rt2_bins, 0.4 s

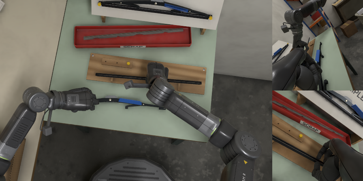R 522 -29 36, -5 12 -99, 100 -3 -5, 1, tips 17 35 106, 19 57 108, 7 44 65, -10 42 59, -21 41 53. L 390 170 68, 5 -29 -96, -17 94 -29, 0, tips 21 -44 80, 17 -48 125, 6 -43 74, -10 -41 66, -23 -38 60. Base. Camera 174 -1 1272, 24 1 -97, 7 -100 0

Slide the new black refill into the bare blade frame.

0 128 128 140 128 128 128 253 128 128 128 128 128 128 128 128 128 128 128 128 128 128 128 128 128 128 128 128 128 255 128 128 128 128 128 128 128 128 128 128 128 128 128 128 128 128 128 128
